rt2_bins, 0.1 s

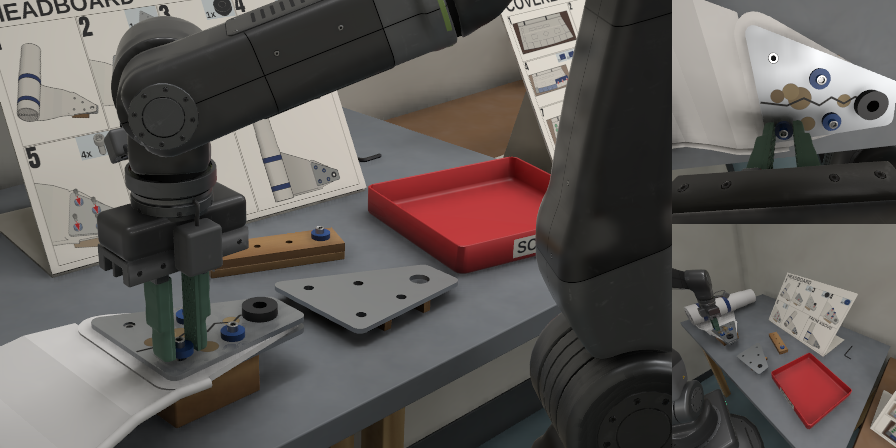R 248 305 74, 0 0 -100, 20 -98 0, 19. Base. Camera -519 575 530, 81 -44 -40, -47 -88 1

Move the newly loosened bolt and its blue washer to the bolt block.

0 128 128 128 129 128 174 255 128 128 128
